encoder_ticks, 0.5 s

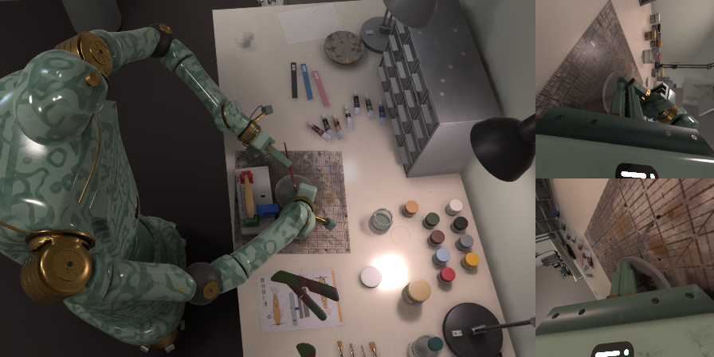R joints 58 2 -58 49 86 -50 -123, 612 79 17, 27 69 -67, -24 -63 -74, 0. L joints 40 48 -63 106 11 -29 125, 551 147 63, 75 -48 -45, 13 -56 82, 4. Torso joints 285. Base. Camera 422 -522 1354, 5 43 -90, 100 -6 3
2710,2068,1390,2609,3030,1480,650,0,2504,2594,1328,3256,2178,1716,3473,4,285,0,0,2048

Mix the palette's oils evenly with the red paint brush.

2710,2059,1389,2589,3032,1479,640,0,2498,2585,1330,3266,2180,1693,3474,0,285,0,0,2048
